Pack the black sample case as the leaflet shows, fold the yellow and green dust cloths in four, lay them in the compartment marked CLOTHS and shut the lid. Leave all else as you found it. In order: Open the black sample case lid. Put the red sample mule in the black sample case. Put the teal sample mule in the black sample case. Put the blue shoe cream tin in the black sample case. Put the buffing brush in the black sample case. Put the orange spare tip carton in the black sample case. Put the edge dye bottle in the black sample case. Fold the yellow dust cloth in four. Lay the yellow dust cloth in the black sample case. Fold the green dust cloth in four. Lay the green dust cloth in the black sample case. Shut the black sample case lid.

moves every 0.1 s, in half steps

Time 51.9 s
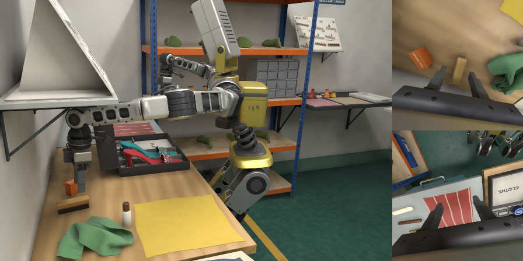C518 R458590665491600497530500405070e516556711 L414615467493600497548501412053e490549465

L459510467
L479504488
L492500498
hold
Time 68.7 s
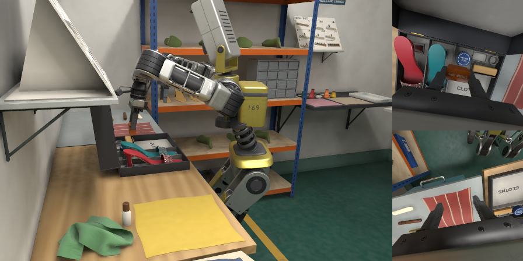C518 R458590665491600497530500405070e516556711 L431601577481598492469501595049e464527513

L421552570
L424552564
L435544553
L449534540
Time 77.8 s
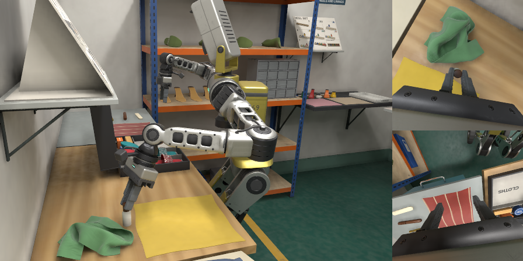C518 R458590665491600497530500405070e516556711 L454618444465591476445500584018e546572455

L496444519
L490444554
L481460588500502500500e461482491
L478470607
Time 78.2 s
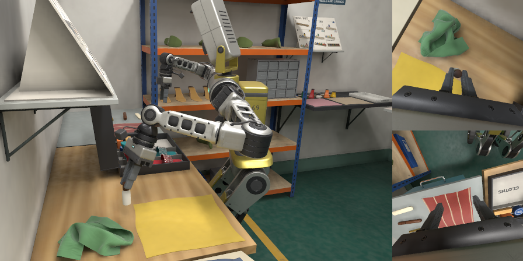C518 R458590665491600497530500405070e516556711 L451607458464590476446501584018e541569454

L478472610
L478474610
L478472610
L478472610
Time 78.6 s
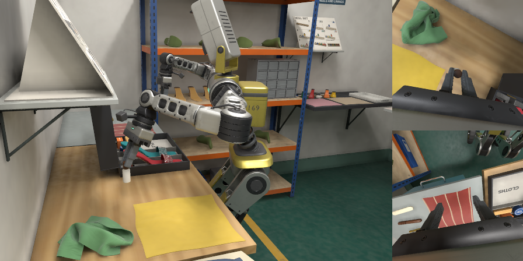C518 R458590665491600497530500405070e516556711 L447601481464590476446501584018e527559452

L478472610501502498500e406430515
L477472609e405424524
L478472607502502501500e406424538
L479472608
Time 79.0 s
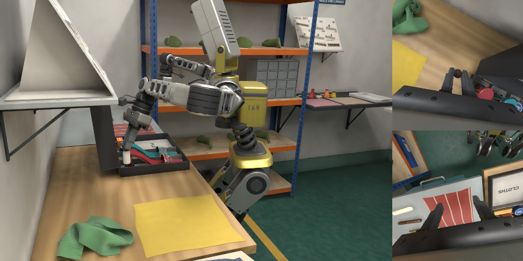C518 R458590665491600497530500405070e516556711 L443596502464590477447501585018e506543458

L478470610
L478472610
L478472610500502500500
L477472609e426448589
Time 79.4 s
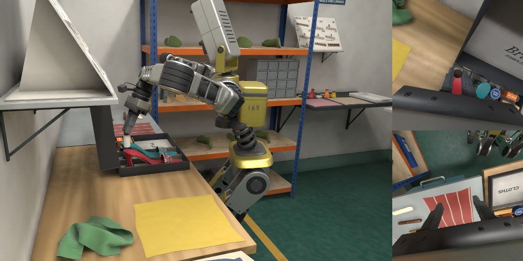C518 R458590665491600497530500405070e516556711 L437589528464590477448501585018e487531473

L477472609
L478470610502502501500
L478472610
L477472609
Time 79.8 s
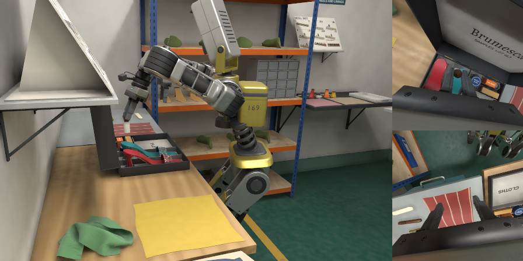C518 R458590665491600497530500405070e516556711 L433583549464590478448500585018e474523493

L477472609500502500500
L479472608e475482603
L479472608e481486605
L477472609502502501500e486494605
